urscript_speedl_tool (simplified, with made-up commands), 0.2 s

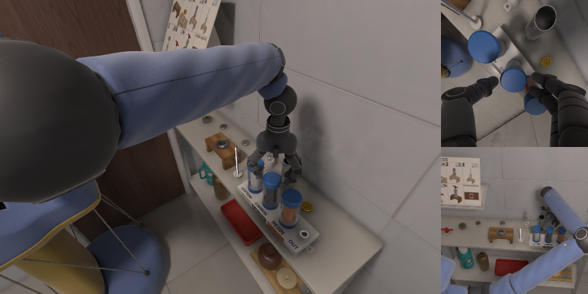R 117 534 471, 0 100 0, 98 0 -21, 63, tips 0 -44 177, 15 42 178, -15 41 178. Base. Camera 716, -6 65 76, 100 9 0

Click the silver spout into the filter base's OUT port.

speedl(in_tool([-0.001, -0.008, -0.090, 0.00, 0.00, 0.00]), a=5)
rq_move(150)
set_thumb([0.000, 0.000, 0.000])
set_index([0.000, 0.000, 0.000])
set_middle([0.000, 0.000, 0.000])
set_base([0.000, 0.000, 0.00])
